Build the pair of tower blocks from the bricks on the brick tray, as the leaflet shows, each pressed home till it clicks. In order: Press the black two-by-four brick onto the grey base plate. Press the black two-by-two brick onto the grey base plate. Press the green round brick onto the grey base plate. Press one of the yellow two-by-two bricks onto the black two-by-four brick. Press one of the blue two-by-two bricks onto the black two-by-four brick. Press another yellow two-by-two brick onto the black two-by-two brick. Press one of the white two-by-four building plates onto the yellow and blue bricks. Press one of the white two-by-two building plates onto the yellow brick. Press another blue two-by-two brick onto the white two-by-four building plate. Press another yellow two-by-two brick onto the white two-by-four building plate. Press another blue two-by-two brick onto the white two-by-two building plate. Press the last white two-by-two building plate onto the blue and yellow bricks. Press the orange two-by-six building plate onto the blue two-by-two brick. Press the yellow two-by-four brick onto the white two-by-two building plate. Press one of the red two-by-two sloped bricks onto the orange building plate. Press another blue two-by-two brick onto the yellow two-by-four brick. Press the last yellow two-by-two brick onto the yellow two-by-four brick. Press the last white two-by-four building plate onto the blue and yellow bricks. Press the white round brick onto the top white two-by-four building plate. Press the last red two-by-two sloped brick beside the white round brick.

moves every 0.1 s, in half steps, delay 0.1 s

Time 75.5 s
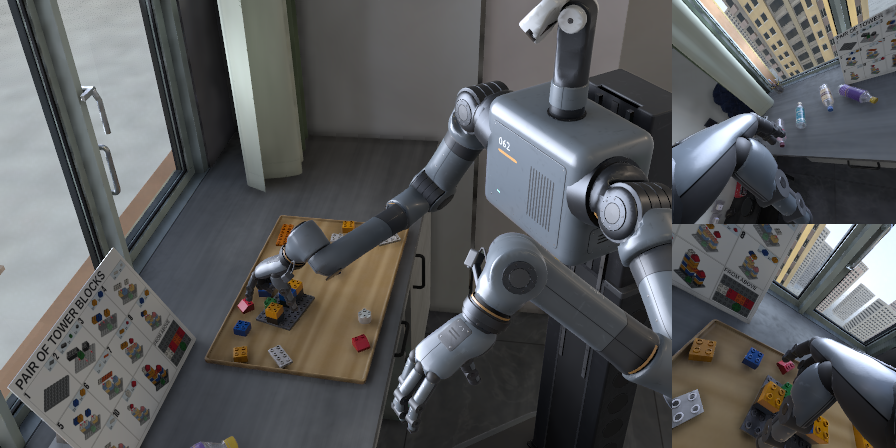C535 R442794587499600499411500546070t517487622i529605623m506543578r487540566e540746625 L521706431499600501591500541096t517513622i529394623m506393625r482393621e616712433

hold
hold
hold
R500498493500494500500t500511502i499496501
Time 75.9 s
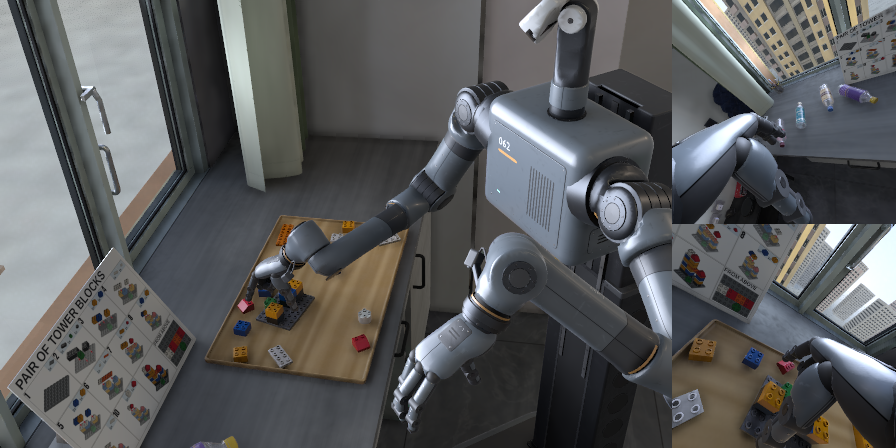C535 R442794587499600499411500546071t517487622i529606624m506544575r487540566e540746625 L521706431499600501591500541096t517513622i529394623m506393625r482393621e616712433

R501496484500488500500t500516501i499491501
R503498476500482500500t500517496i499487501
R505502472500478500500t501513491i499487497
R506506467501476502500t500512486i499488492
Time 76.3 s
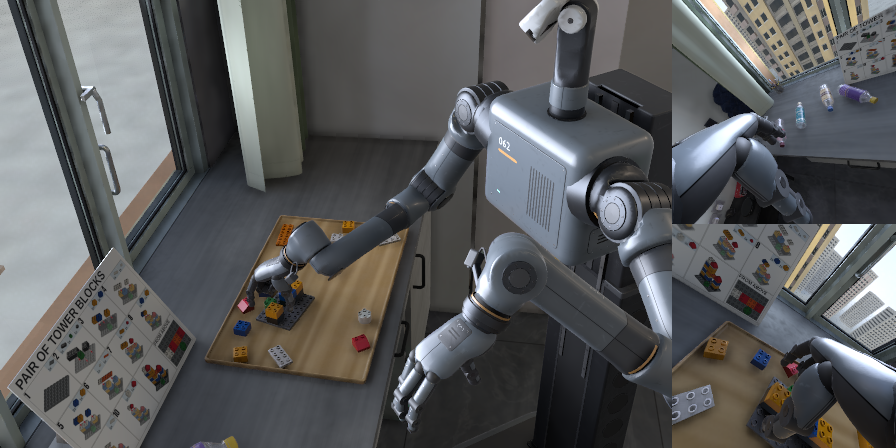C535 R442794583500600499406500535043t517507619i528591624m506544575r487540566e540746626 L521706431499600501591500541096t517513622i529394623m506393625r482393621e616712433

R506510464501474502500t500511488i499488485
R505512462500472500500t500510493i499489487
R508514463500470500500t500503498i499490493
R506514464500472500500t500503500i500497498
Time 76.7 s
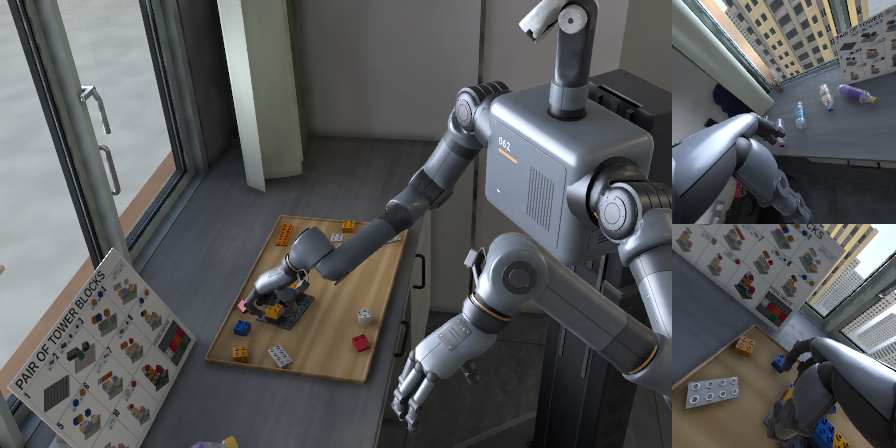C535 R443796575499600500401499515024t517519608i527575609m506544575r487540566e539745627 L521706431499600501591500541096t517513622i529394623m506393625r482393621e616712433

R508516463500472500500t500501500i500499500
R505516462500472500500t500503499i500497499m500500499
R507518461500472500500t500501500i500498500
R505518465500474500500t500501499i500497499
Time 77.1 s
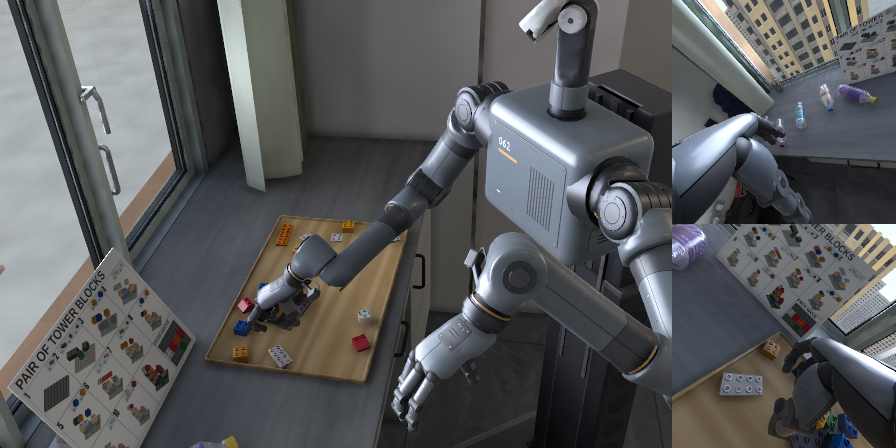C535 R445800566500600500400500494020t517521607i526572609m506544575r487540566e537745627 L521706431499600501591500541096t517513622i529394623m506393625r482393621e616712433

R506518467500474500500t500505499i499494498m500500497r500500497e485492503
R504516470500478500500t500499500i500499500m500500501r500500501
R504516475500482500500t500499501i500502501r500500501
R502518479498484501500m500500502
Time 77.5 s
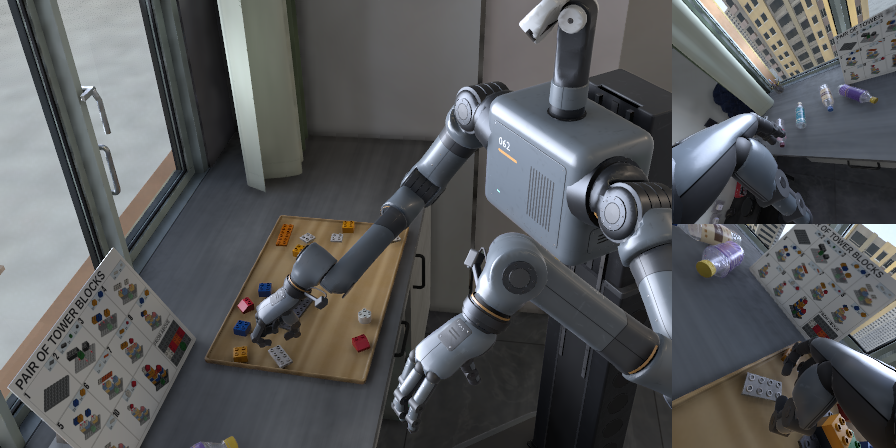C535 R446804560500600500403500478018t517522607i526570608m506544575r487540567e534744626 L521706431499600501591500541096t517513622i529394623m506393625r482393621e616712433

R503518483498488501500
R503510493500494500500
R500502497
hold
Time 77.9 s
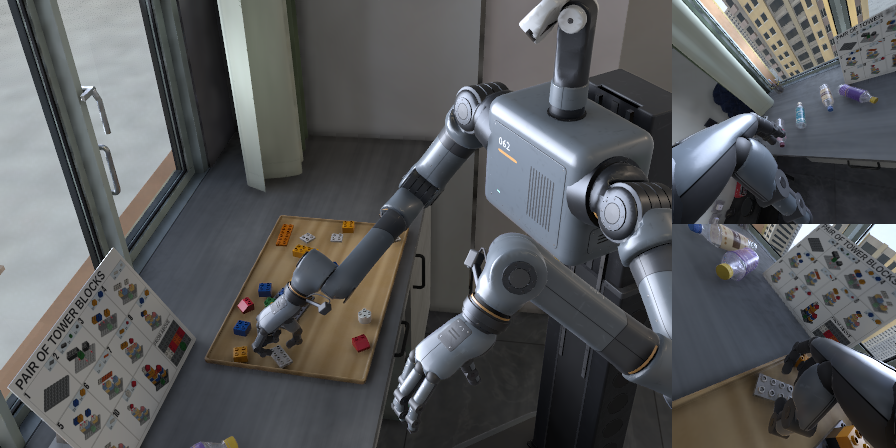C535 R446806558500600500404500472019t517521608i526571609m506544575r487540567e534744626 L521706431499600501591500541096t517513622i529394623m506393625r482393621e616712433

hold
R500510500t500503500i500497500
R499520498t500505500i500495500
R499518498
R499508498i500495500
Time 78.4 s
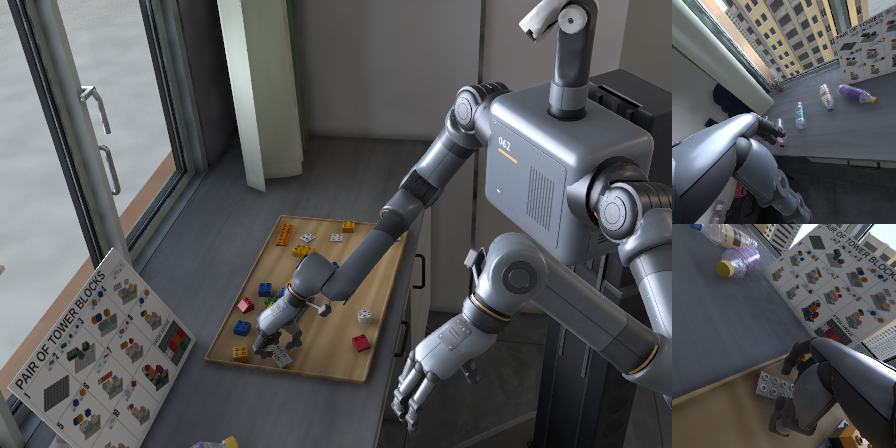C535 R446809557500600500404500472014t517525608i526568609m506544575r487540567e534744624 L521706431499600501591500541096t517513622i529394623m506393625r482393621e616712433

R500504500i500495500
R500502500t500502500i500495500
R500504500t500502500i500495500
Rt500503500i500495500
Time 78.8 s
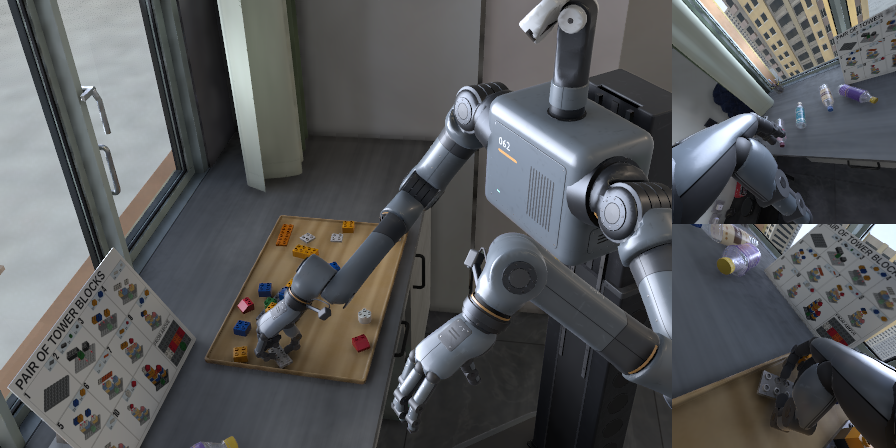C535 R446810557500600500404500472009t517527608i525562609m506544575r487540567e534744624 L521706431499600501591500541096t517513622i529394623m506393625r482393621e616712433

Rt500500499i500499500
Rt500501499i500498498m500500499r500500499
Ri500498498m500500497r500500497
Rt501503499i500497498
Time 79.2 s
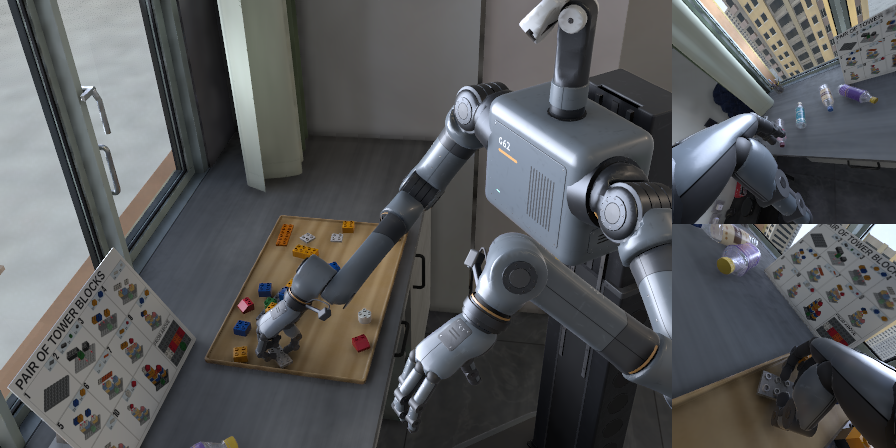C535 R446810557500600500404500472007t517528607i525561609m506544574r487540566e534744624 L521706431499600501591500541096t517513622i529394623m506393625r482393621e616712433

R500498500i500496499m500500497r500500497
R500492500500502500500m500500497r500500497
R501478502t500501500i500497499m500500497
R502464506500504500500m500500497r500501498
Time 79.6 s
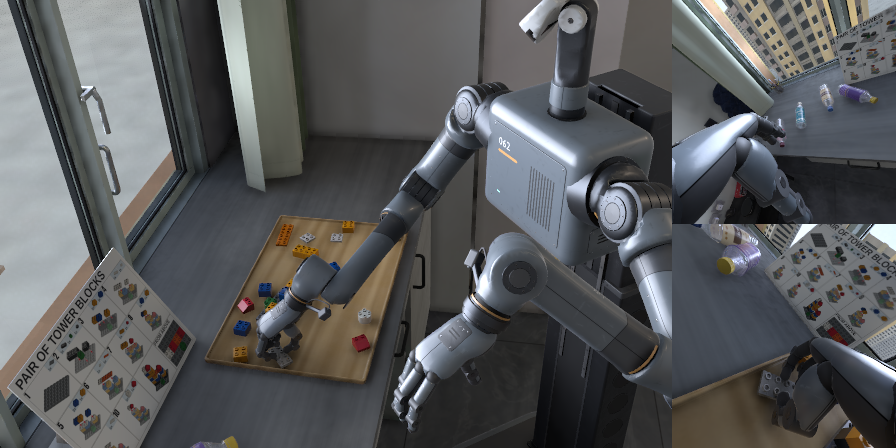C535 R446809557500600500404500473007t517529607i525561609m506544570r487540562e534744625 L521706431499600501591500541096t517513622i529394623m506393625r482393621e616712433

R503454522500512500500
R505450535500522500500t501502499i500496499
R507456549499530498500
R508462553499536498500
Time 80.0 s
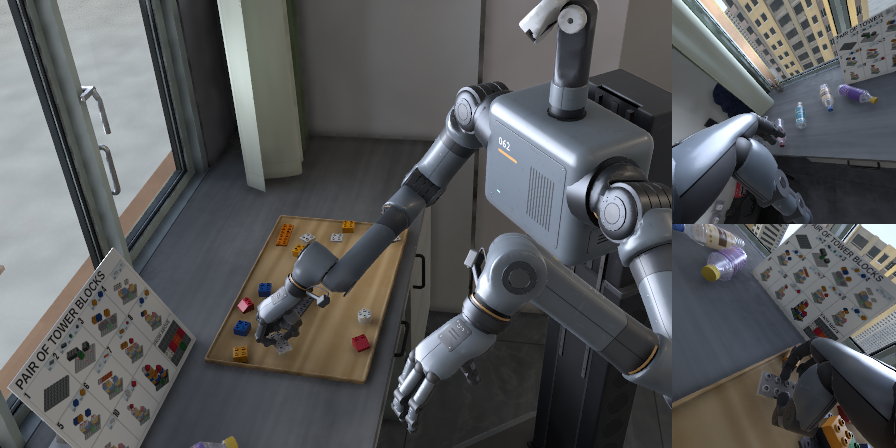C535 R447799563500600500401499484007t517528608i525560609m506544568r487541561e537744629 L521706431499600501591500541096t517513622i529394623m506393625r482393621e616712433

R508472556500536500500e520502515
R508478556502536499500
R507480559502536499500t501503499m500500501
R509484557500536500500
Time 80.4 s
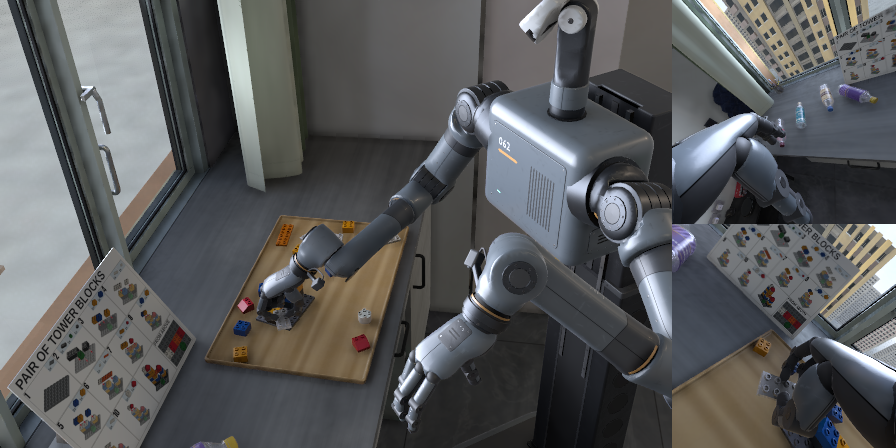C535 R448793575500600499401500511007t517528608i525560610m506544568r487541561e542745631 L521706431499600501591500541096t517513622i529394623m506393625r482393621e616712433

R509488557500536500500i500496498
R508490556502536499500m500500499
R508492556502536499500r500500499
R509494555500536500500
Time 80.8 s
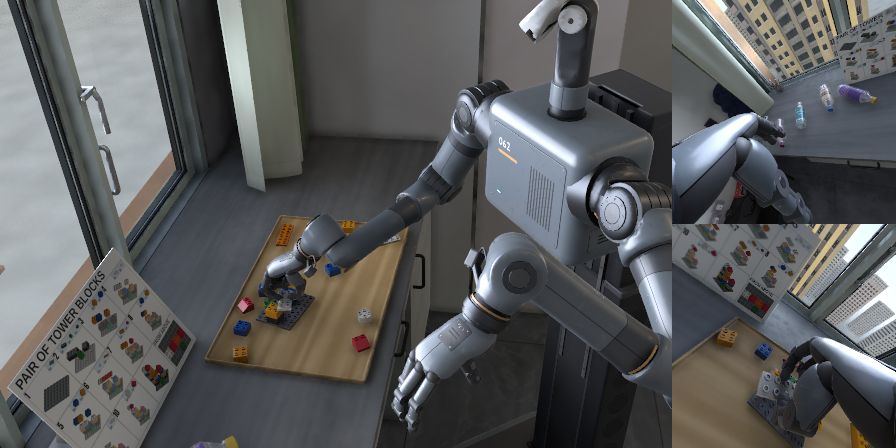C535 R450791587500600500407500537007t517528608i525560610m506544568r487541561e547746631 L521706431499600501591500541096t517513622i529394623m506393625r482393621e616712433

R509500555500536500500
R508504553502534499500e509502499
R506512547502530499500r500500501
R503518539500524500500m500500501
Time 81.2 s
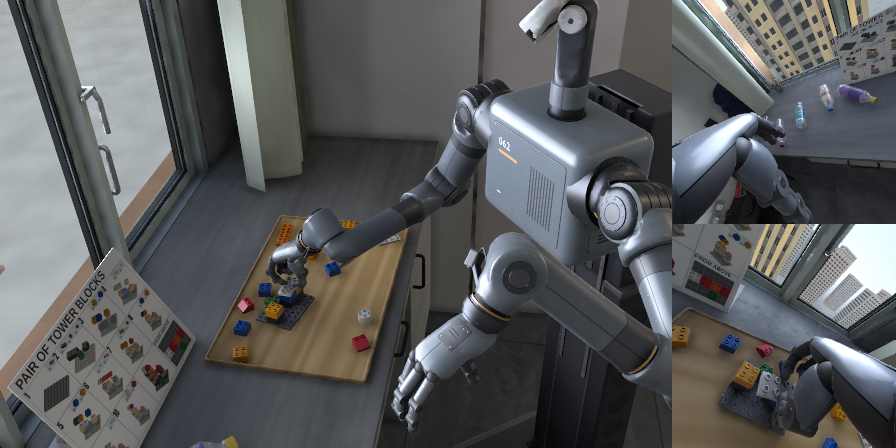C535 R452790599500600500420500560007t517528608i525560610m506544568r487541560e550747631 L521706431499600501591500541096t517513622i529394623m506393625r482393621e616712433

R501524529500514500500
R498524521
R497516510502502499500
hold
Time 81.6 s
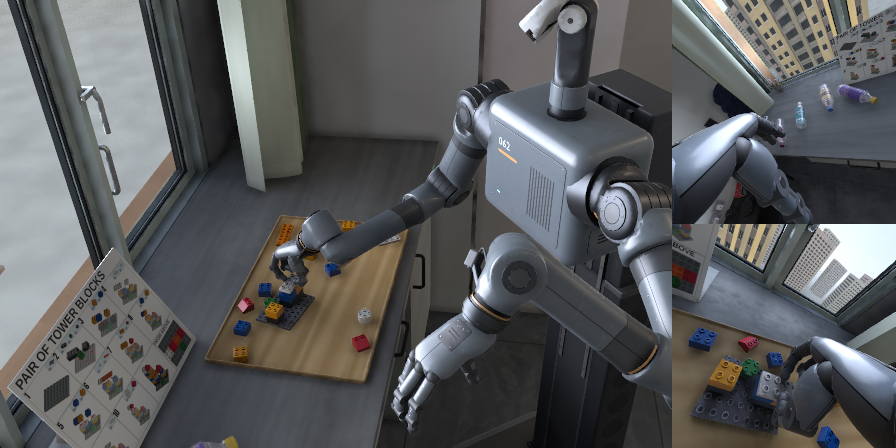C535 R452795605500600500426500567007t517528608i525560610m506544569r487541561e550747630 L521706431499600501591500541096t517513622i529394623m506393625r482393621e616712433

R500500500500500500500
hold
hold
R500502500501502502500
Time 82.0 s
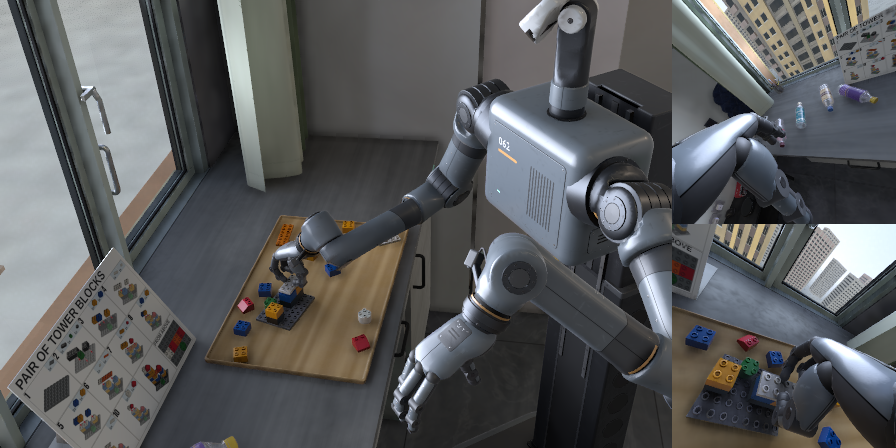C535 R452796605500600500426500567007t517528608i525560610m506544569r487541561e550747630 L521706431499600501591500541096t517513622i529394623m506393625r482393621e616712433

R498506501501506502500
R498508504
R499508506
R499508506
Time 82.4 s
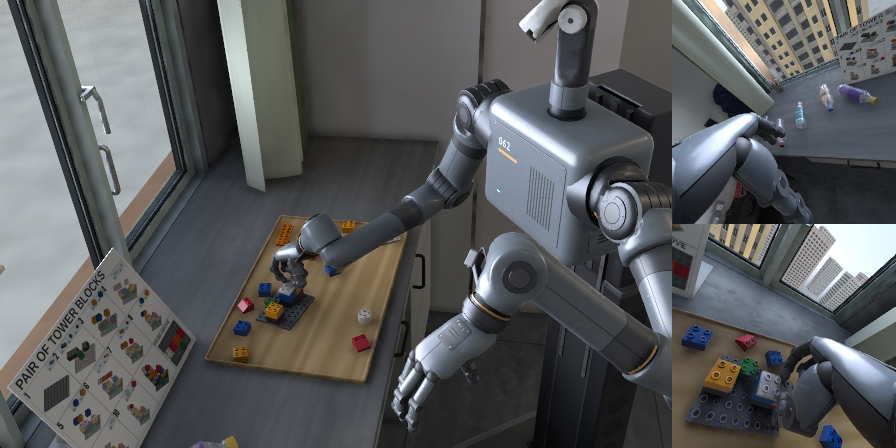C535 R452797605499600501428499569007t517528608i525560610m506544569r487541561e550748630 L521706431499600501591500541096t517513622i529394623m506393625r482393621e616712433

R497506507
R499504506
hold
hold
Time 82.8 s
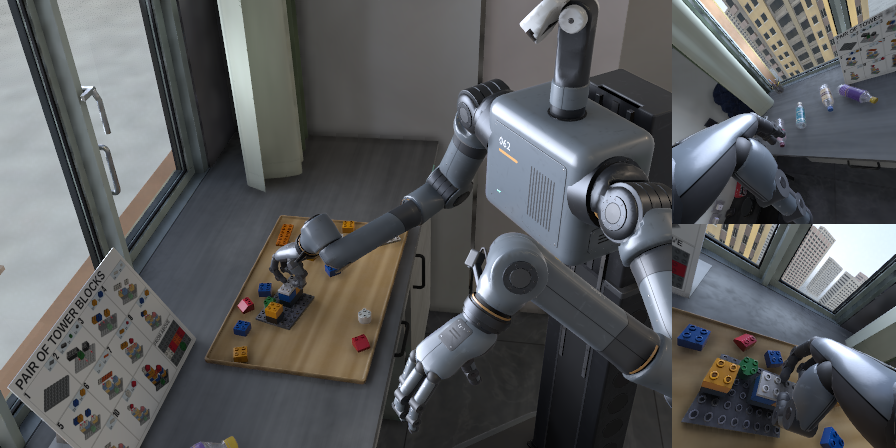C535 R451797606499600501428499569007t517528608i525560610m506544569r487541561e550747630 L521706431499600501591500541096t517513622i529394623m506393625r482393621e616712433

R501500502
R501494502m500500499
R500492497
R501494494498500501500i500497498
R500500497
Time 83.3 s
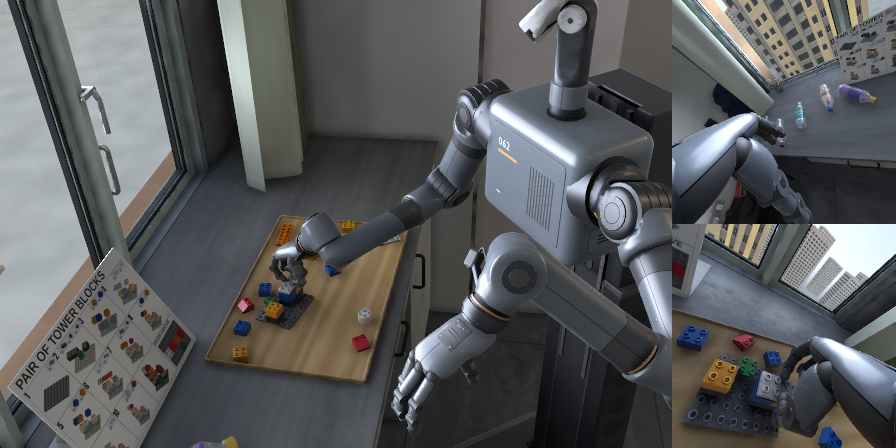C535 R452796606499600500428499569007t517528608i525560610m506544568r487541561e550748630 L521706431499600501591500541096t517513622i529394623m506393625r482393621e616712433

R499504506m500500501
R497508507
R497508507
hold
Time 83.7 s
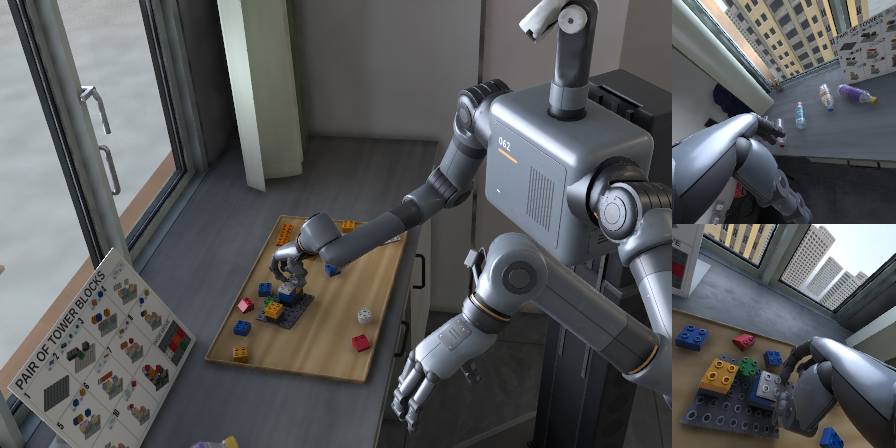C535 R451798607499600500428499569007t517528608i525560609m506544569r487541561e551747630 L521706431499600501591500541096t517513622i529394623m506393625r482393621e616712433

hold
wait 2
R501512502
R503522500
R504534502
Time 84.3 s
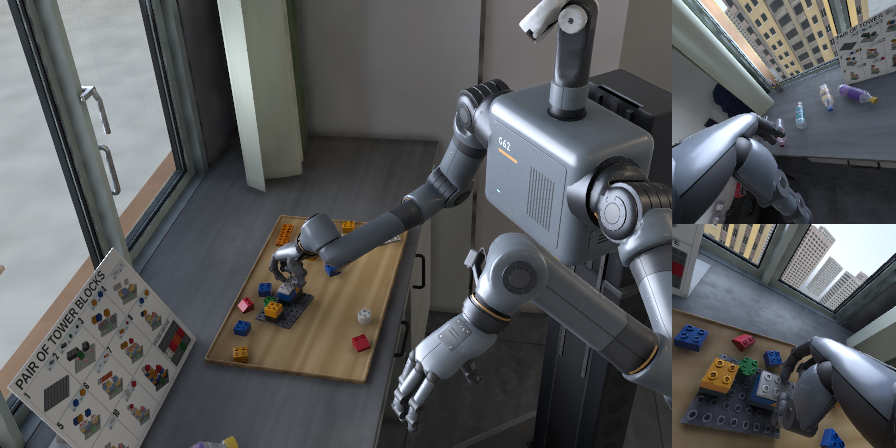C535 R451798607498600500428499569007t517529607i525561609m506544569r487541561e551747630 L521706431499600501591500541096t517513622i529394623m506393625r482393621e616712433

R505542504
R503538505
R503538505
Ri500494499m500500499
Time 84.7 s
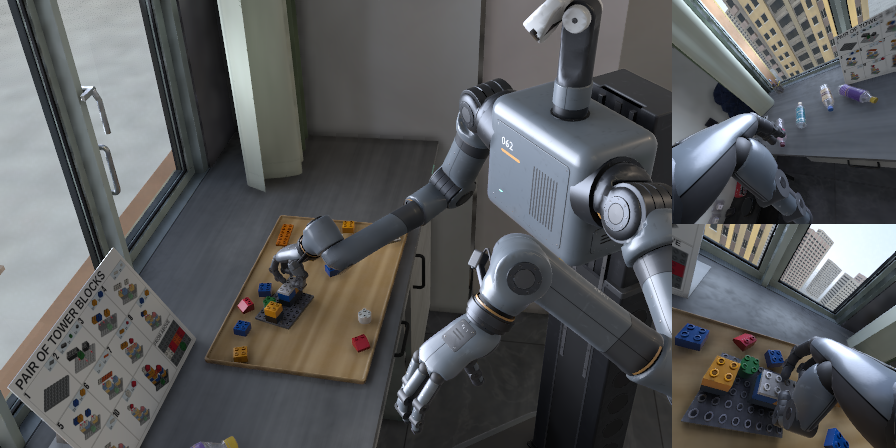C535 R451799607496600500428498569007t517529606i525562608m506544569r487541561e551748630 L522706430499600501591501541096t517513622i529394623m506393625r482393621e616712433

Rr500500499
R503534505i500496500e498500504
R501518502t500501500i500499500r500501500
R501498502t500499500i500501500m500500501r500500501
R501480504t500498500i500501500
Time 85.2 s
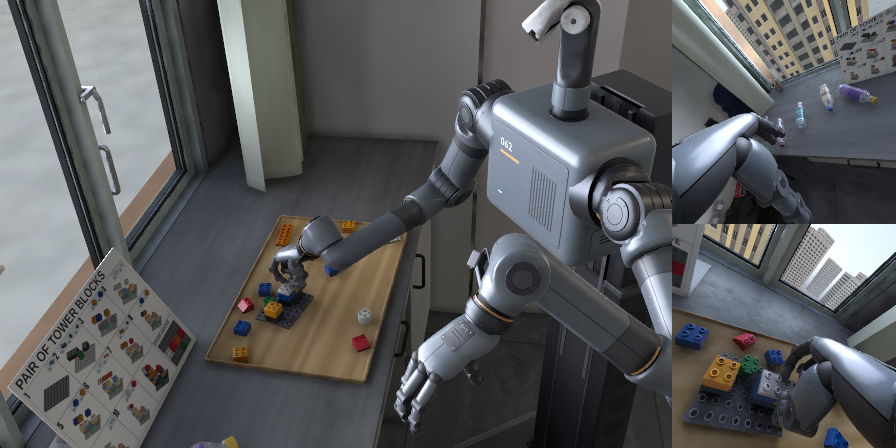C535 R451799607498600500428499569007t517529606i525562608m506544568r487542560e551748631 L521707431499600501591500541096t517513622i529394623m506393625r482393621e616712433

R502464516502502499500t500497500i500502500
R507468544500506500500t500496500i500505500m500500501
R511488575500512500500t500494501i501508500m500500503r500499503
R511502592500514500500i501507501m500500504r500499504e524486534
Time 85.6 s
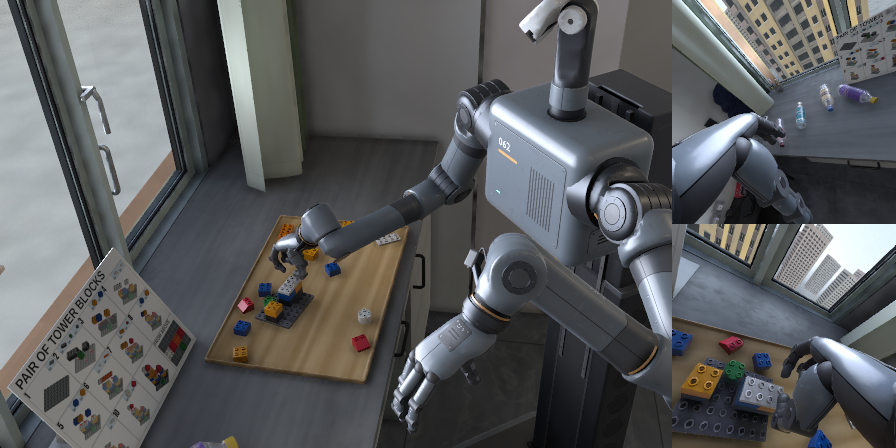C535 R453794616499600500431499573014t517524606i526567608m506544570r487541562e553746634 L521706430499600501591500541096t517513622i529394623m506393625r482393621e616712433

R510508598500514500500m500500504r500499504
R511510602500514500500m500500503r500500503
R514512600502514499500
R513514598502514499500m500500501
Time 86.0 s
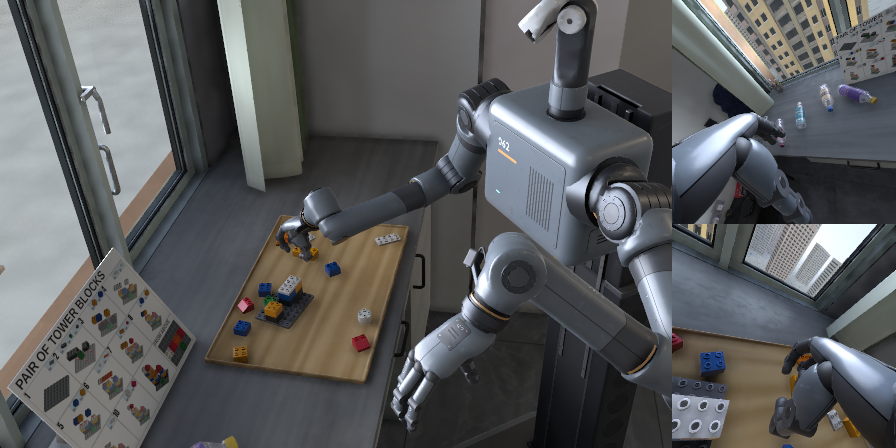C535 R455796637499600500439500579019t517522607i526571609m506544574r487540566e558743640 L521706431499600501591500541096t517513622i529394623m506393625r482393621e616712433

R512516597500514500500e513486522
R513520598500516500500e511484522
R512524597500514500500
R510524584500512500500
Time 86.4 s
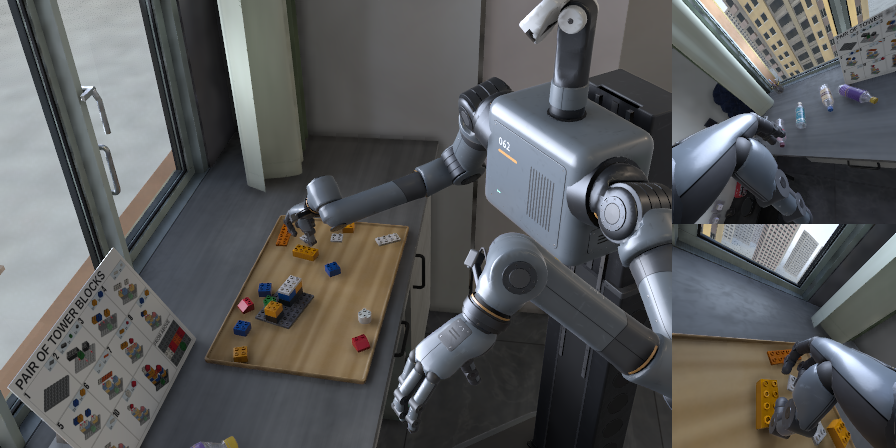C535 R458800658500600500448500585019t517522607i526571609m506544575r487540566e561740645 L521706431499600501591500541096t517513622i529394623m506393625r482393621e616712433

R511526571500510500500
R507528551501508502500
R504528534503506500500
R502518516
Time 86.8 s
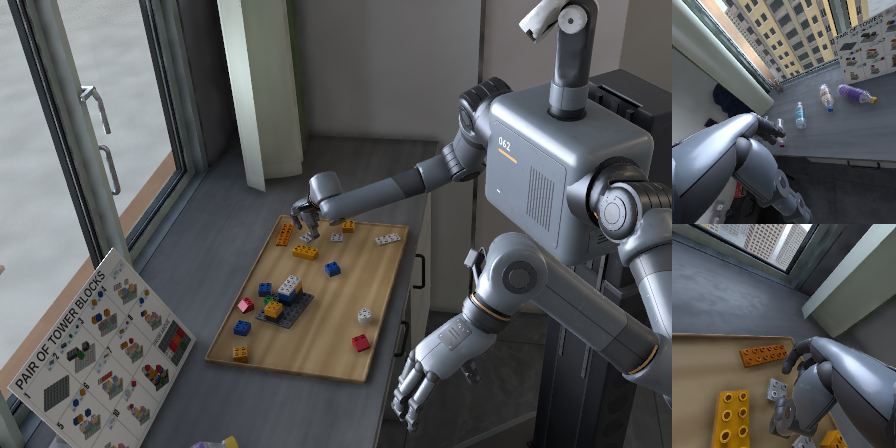C535 R460806670500600500453500588019t517522607i526571609m506544575r487540566e560740645 L521706431499600501591500541096t517513622i529394623m506393625r482393621e616712433

hold
hold
hold
hold
R503506500497502500500t501502501i500497500
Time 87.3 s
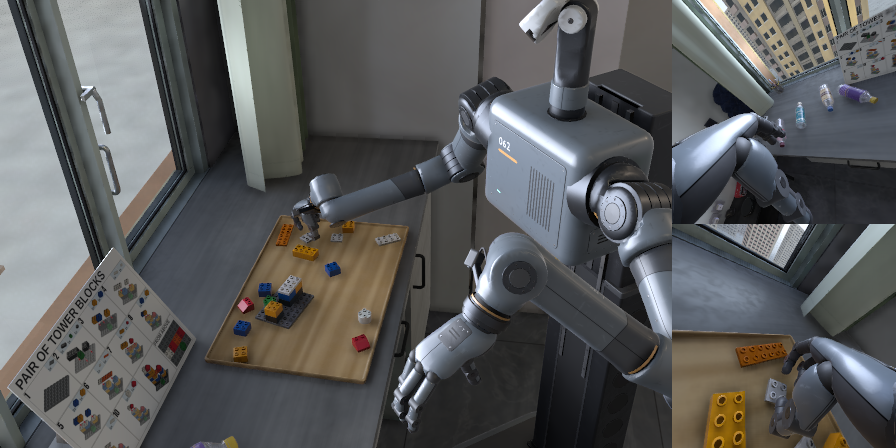C535 R460807671500600501454499589019t517522607i526571609m506544575r487540566e560740645 L521706431499600501591500541096t517513622i529394623m506393625r482393621e616712433

R504512499t501504501i500495500
R503512498t500504500
R502510499t500503500i500495500
Rt500502500i500495500
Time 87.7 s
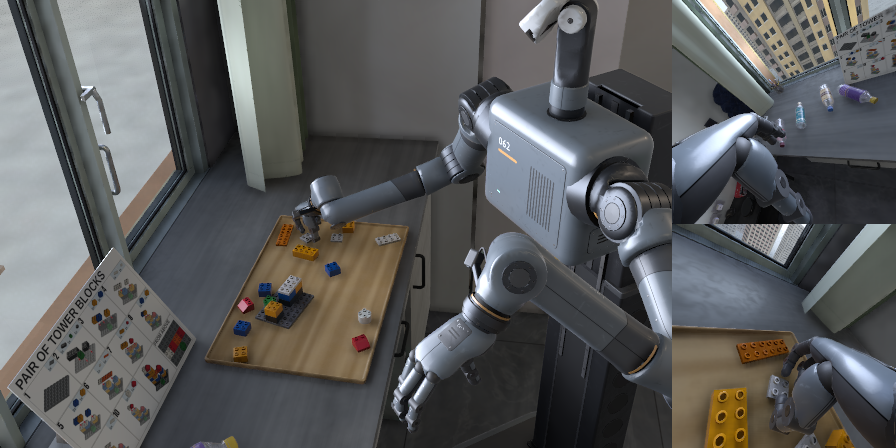C535 R460809671500600499454500589012t517526608i526566609m506544575r487540566e560741644 L521706431499600501591500541096t517513622i529394623m506393625r482393621e616712433

R500502500t500502500i500495500
R500502500t500502500i500495500
R500504500t500503500i500495500
Rt500503500i500495500
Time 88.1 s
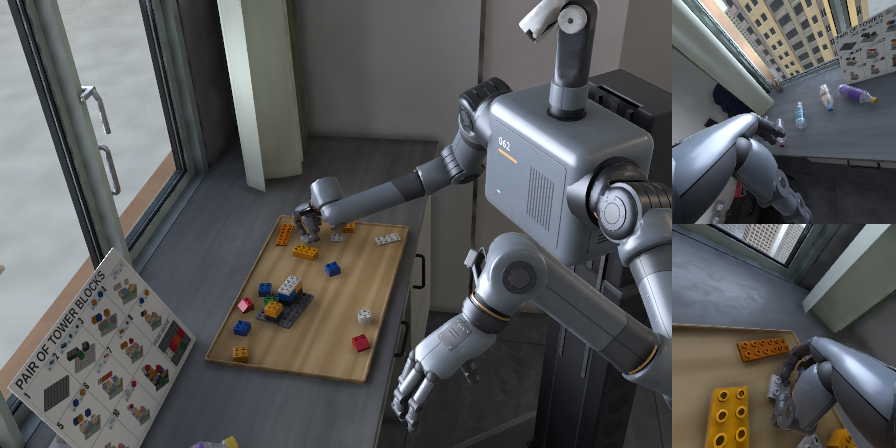C535 R460809671500600500454500589007t517528608i525560609m506544575r487540566e560741644 L521706431499600501591500541096t517513622i529394623m506393625r482393621e616712433

Rt500500499i500499499
Rt501502498i500498498m500500497r500500498
Rr500500497
R500496500t501504499i500496499m500500497
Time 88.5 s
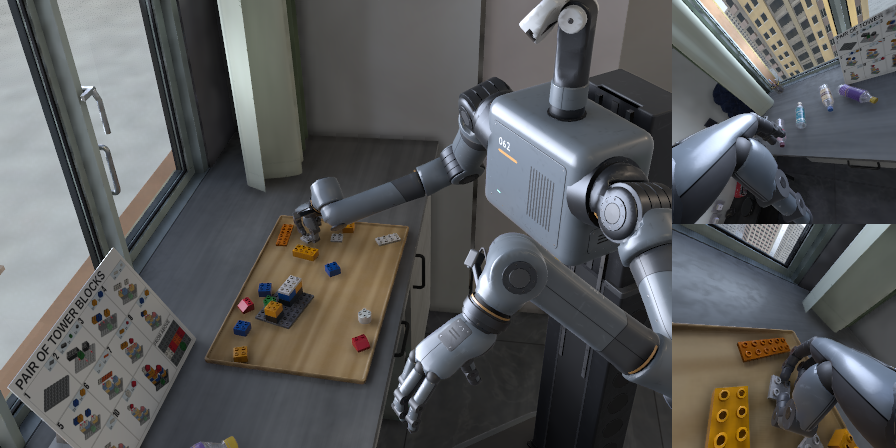C535 R460810671500600499454500589007t517528608i525560609m506544572r487540565e560741644 L521706431499600501591500541096t517513622i529394623m506393625r482393621e616712433

R500490500m500500497r500500497
R500478497
R498466490i500496498m500500497r500500497
R493456466500496500500e503494508
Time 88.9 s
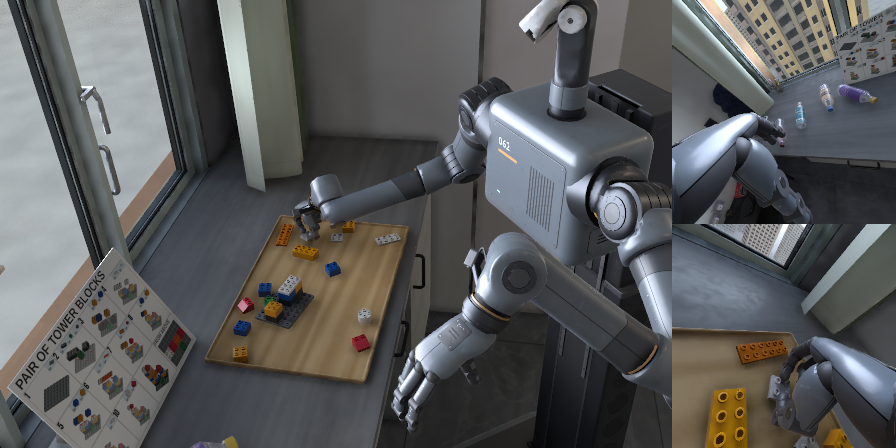C535 R460805670500600499454500589007t517528608i525560610m506544569r487540561e561740645 L521706431499600501591500541096t517513622i529394623m506393625r482393621e616712433

R489452439500492500500e500498503
R484456416502490499500m500500499r500501499e493504493
R480464402500488500500e484510484
R478472396500488500500e479512481
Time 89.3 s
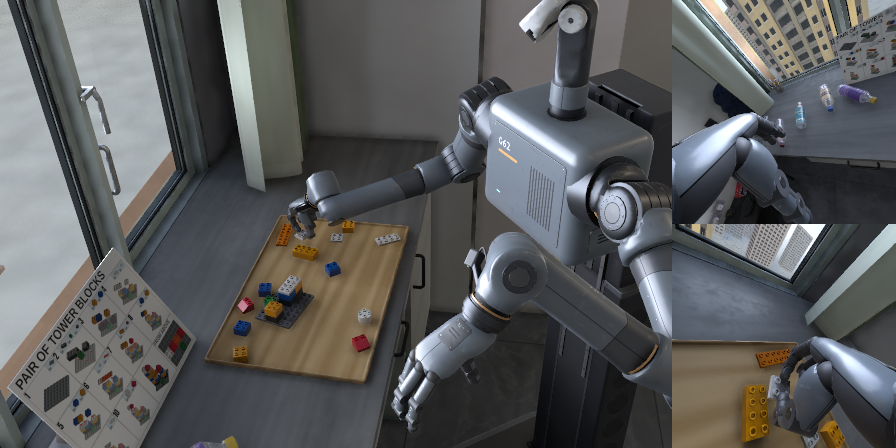C535 R457796653500600500448500586007t517528608i525560610m506544567r487541560e559741644 L521706431499600501591500541096t517513622i529394623m506393625r482393621e616712433

R480476395499488498500
R478480393499486498500
R480484395500486500500
R480486395500488500500
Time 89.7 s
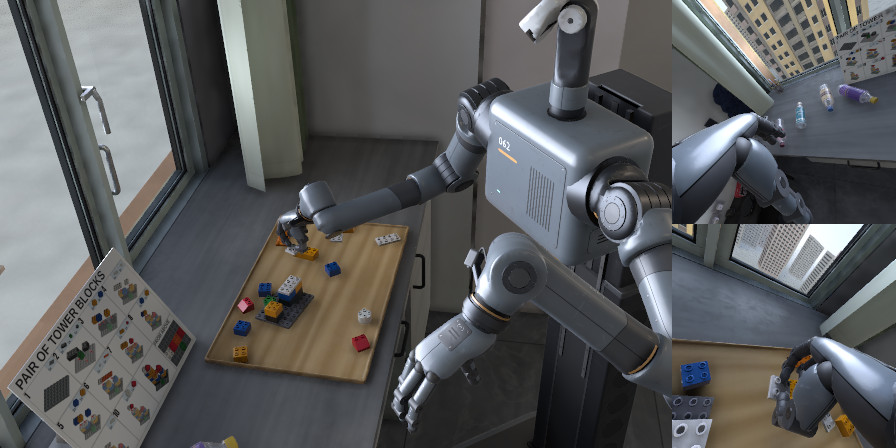C535 R452792630500600500440500580007t517528608i525560610m506544567r487541560e554744638 L521706431499600501591500541096t517513622i529394623m506393625r482393621e616712433

R478488393500488500500
R478492393500486500500e459510466
R478496393499486498500e459508463
R478500396497488500500e459506456
